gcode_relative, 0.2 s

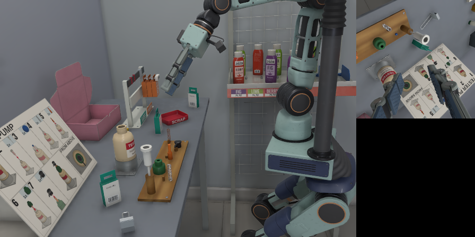R 339 384 297, 37 53 -77, -22 85 48, 48. Base. Camera -109 1242 574, 42 -83 -37, -90 -42 -7

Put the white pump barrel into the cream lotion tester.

G91 G1 X3.3 Y35.1 Z-17.5 A-10.1 B-4.6 C14.2 S47.7
